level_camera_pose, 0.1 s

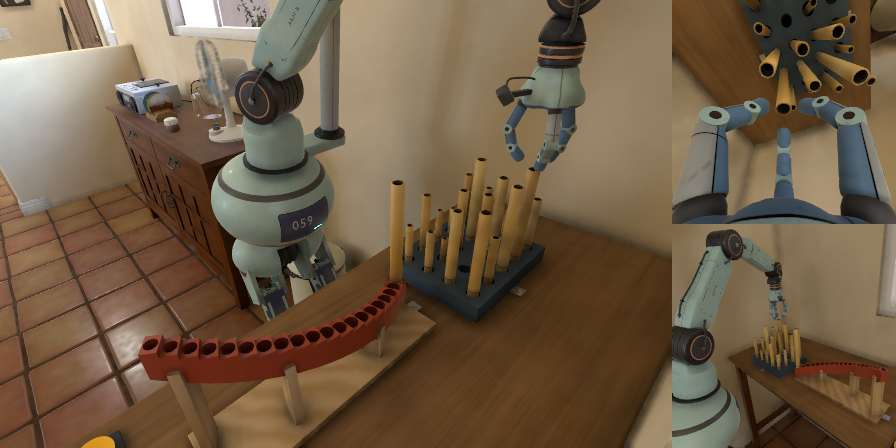R 331 267 617, -1 100 0, 21 0 98, 39, tips 0 -28 146, 24 14 146, -24 14 147. Base. Camera 520, -3 52 85, 100 7 0
R583567404499600500521500598039t500500500i500500500m500500500 B500500500

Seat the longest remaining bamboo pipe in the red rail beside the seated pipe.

R583571404499600500521500598039
